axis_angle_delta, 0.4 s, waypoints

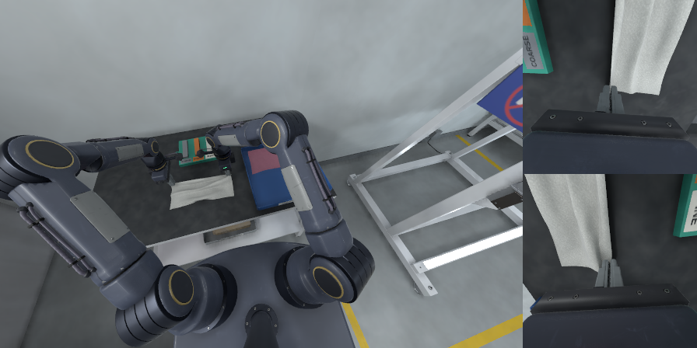R 531 67 797, -3 0 -100, 100 6 -3, 3. L 516 319 798, -3 -1 -100, -100 -6 4, 2. Base. Camera 45 -10 1473, 55 -9 -83, -17 -99 0

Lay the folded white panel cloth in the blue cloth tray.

right position: -2.9 -0.2 9.7; rotation: -0.21 -0.65 -0.73 0.7; gripper: 0.0
left position: -2.9 -0.3 9.8; rotation: 0.44 -0.65 -0.62 0.8; gripper: 0.0
base: 0.0 0.0 0.0
